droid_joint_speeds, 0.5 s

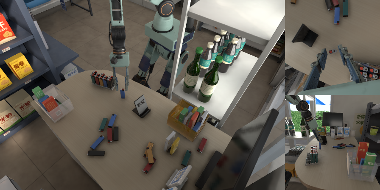R joints 32 45 58 113 -55 27 8, 541 190 95, 27 32 -91, 76 -65 0, 40. Torso joints 384. Base. Camera 923 776 866, -43 -47 -77, -74 67 0

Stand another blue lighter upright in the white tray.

[-0.09, 0.02, 0.01, -0.12, 0.08, 0.22, -0.04, 0.91, 0.000, 0.000, 0.000, 0.000]
